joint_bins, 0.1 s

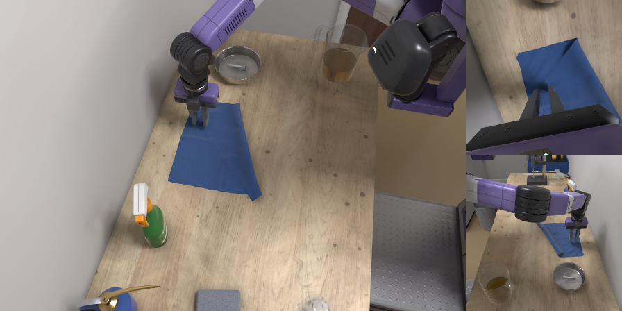R joints 35 95 -112 92 95 -68 144, 857 42 37, 0 0 -100, -100 -1 0, 22. Torso joints 482. Camera 608 677 950, 12 -50 -86, -98 -22 -1

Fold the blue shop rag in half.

129 131 132 136 128 126 118 50 128
